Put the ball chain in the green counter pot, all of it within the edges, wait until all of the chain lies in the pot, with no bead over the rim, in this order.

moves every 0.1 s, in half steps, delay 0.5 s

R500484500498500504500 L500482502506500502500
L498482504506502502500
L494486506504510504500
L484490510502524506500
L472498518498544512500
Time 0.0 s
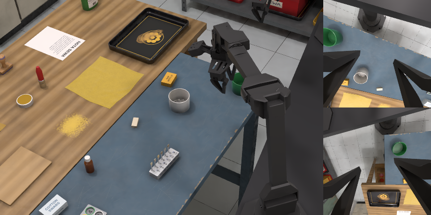C545 R572776632502600501459501409066 L537794567501600498459498409066

L458506528496562516500
L446512536492580520500
L436518540486596522500
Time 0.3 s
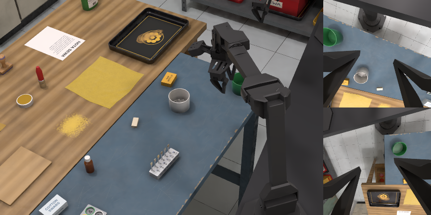C545 R572776632502600501459502409066 L537794567500600498459498409066

L428522544478608524500
L422526546470618524500
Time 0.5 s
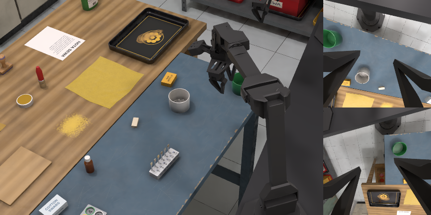C545 R572776632502600501459502409066 L536795567499600497452497412066

L418528548462624522500
L418528548456626522500
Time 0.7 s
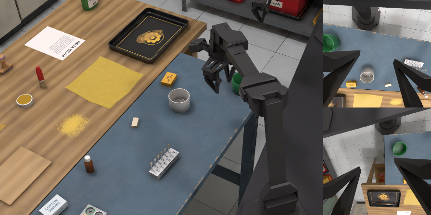C545 R572776632502600501459502409066 L531797569493600495432491427066

L420526544450622520500
L424524542446618518500
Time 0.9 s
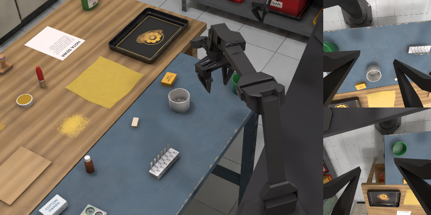C545 R572776632502600501459502409066 L527800571487599492418485444066

L430520538444610514500
L438516536446598512500
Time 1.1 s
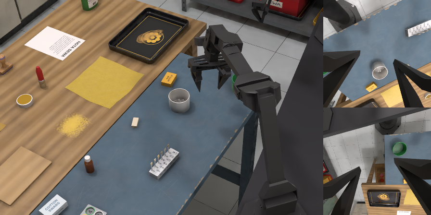C545 R572776632502600501459502409066 L521803574478597489406476477066

L446510530450584510500
L456504526456570508500
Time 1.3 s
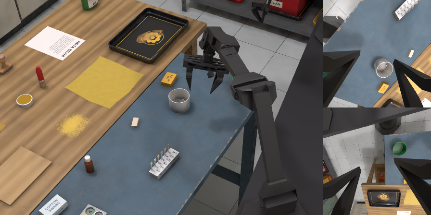C545 R572776632502600501459502409066 L515807577469594485406471516066

L466498522466554506500
L476490518476536506500
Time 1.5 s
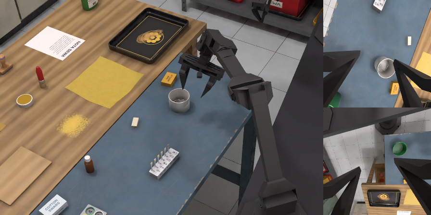C545 R572776632502600501459502409066 L509811580460590481418474551066

L486484514488520506500
L492480512498510504500
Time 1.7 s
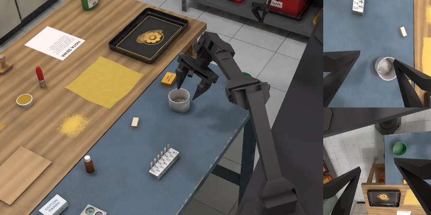C545 R572776632502600501459502409066 L504814582453585479436483575066

hold
hold
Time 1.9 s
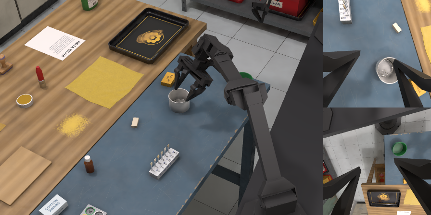C545 R572776632502600501459502409066 L500817583447582477453494588066

L504486516506502504464
L508498524
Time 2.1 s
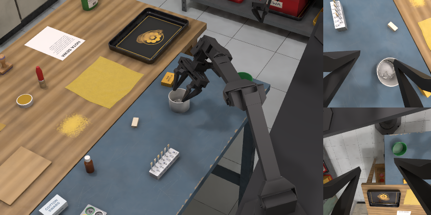C545 R572776632502600501459502409066 L498818584445580476461501592066

L512522532
L516540538506502502500
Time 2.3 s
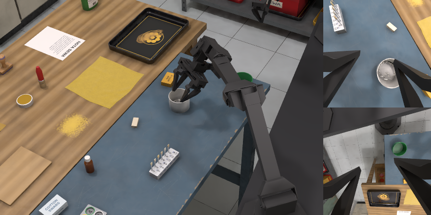C545 R572776632502600501459502409066 L498818584444579475463503593066

L514550532
L508546522
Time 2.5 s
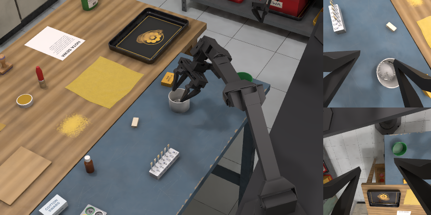C545 R572776632502600501459502409066 L498818584444579476463503593057

L504528514
L502512508
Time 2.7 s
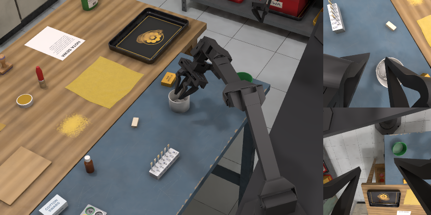C545 R572776632502600501459502409066 L498820585443579476464503593030

hold
hold
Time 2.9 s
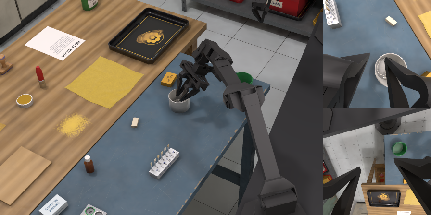C545 R572776632502600501459502409066 L499825587443579476464503593030

hold
L502488504502500502470
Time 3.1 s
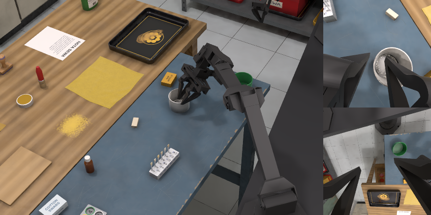C545 R572776632502600501459502409066 L500830589443579477464502593030

hold
hold
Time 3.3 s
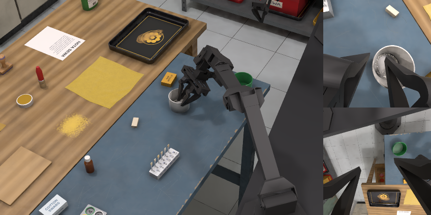C545 R572776632502600501459502409066 L500832589443579477464501593030

hold
hold
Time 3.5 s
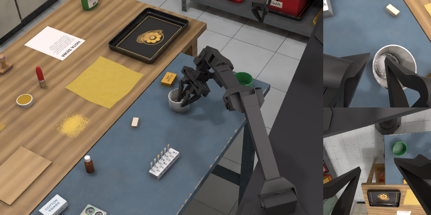C545 R572776632502600501459502409066 L500832589443579477464501593030

hold
hold
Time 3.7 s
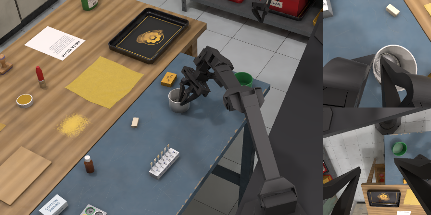C545 R572776632502600501459502409066 L500832589443579477464501593005

hold
hold
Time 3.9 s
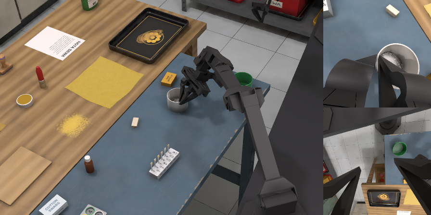C545 R572776632502600501459502409066 L500832589443579477465501593004

L502456504504500500500
L504428500506498496500
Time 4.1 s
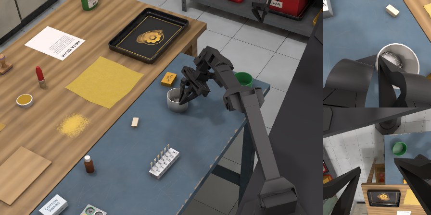C545 R572776632502600501459502409066 L500832589443579477465501593004

L506406494510498484500
L506388490520498472500
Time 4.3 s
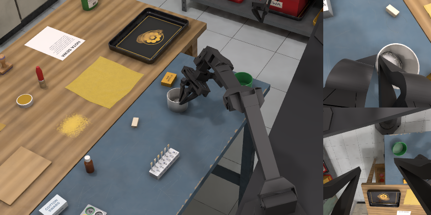C545 R572776632502600501459502409066 L500832589443579477465501593004

L506380484526496464500
L506382476528494460500
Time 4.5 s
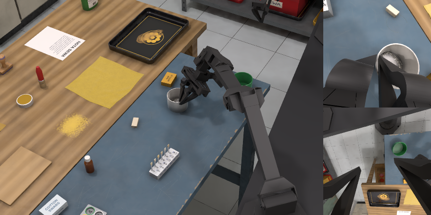C545 R572776632502600501459502409066 L500832589443579477464501593004

L516390478526494458500
L528392482526496458500
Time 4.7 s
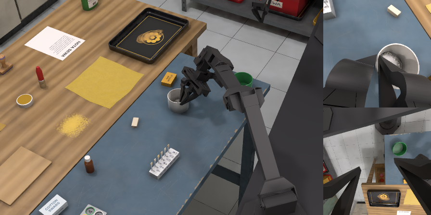C545 R572776632502600501459502409066 L501831588444579475464504593004

L540396490526496458500
L548402496526496458500
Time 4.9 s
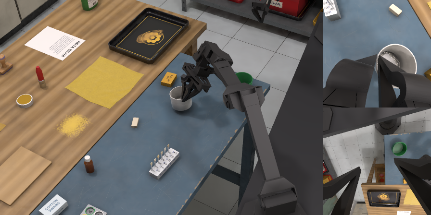C545 R572776632502600501459502409066 L503824587454586479464504593004

L554412500526496458500
L558418506528496458500
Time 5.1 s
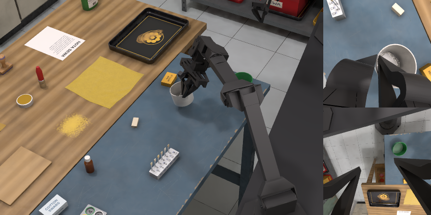C545 R572776632502600501459502409066 L503820585462591482463503593004

L560424516530496458500
L562436520530496458500
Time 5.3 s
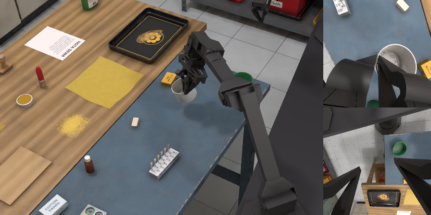C545 R572776632502600501459502409066 L505814583474595486462504593004

L566448524528496458500
L568454526528496458500
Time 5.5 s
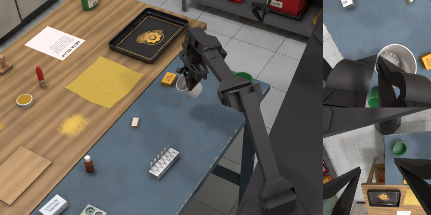C545 R572776632502600501459502409066 L511810583489599490461505592004

L568464532528496458500
L566474536528494458500
